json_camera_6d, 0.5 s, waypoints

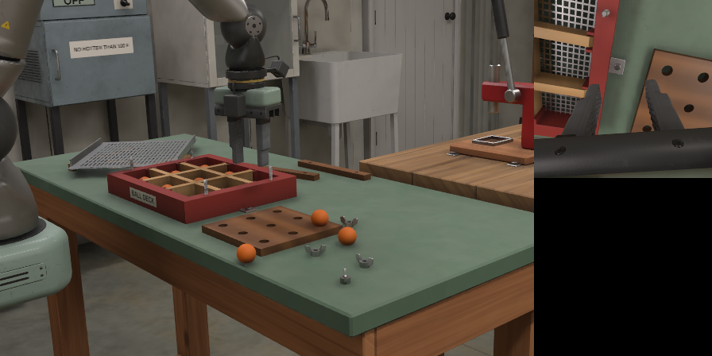R -29 -35 1288, 5 97 24, 80 11 -59, 44. Base. Camera 369, -5 -97 -24
{"arm": {"position": [-0.029, -0.035, 1.288], "rotation": [0.597, -0.217, 0.772, 0.801, 0.107, -0.589], "gripper": 0.044}, "base": [0.000, 0.000, 0.000]}

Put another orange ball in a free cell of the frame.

{"arm": {"position": [0.080, 0.001, 1.157], "rotation": [0.597, -0.219, 0.772, 0.801, 0.105, -0.590], "gripper": 0.044}, "base": [0.000, 0.000, 0.000]}
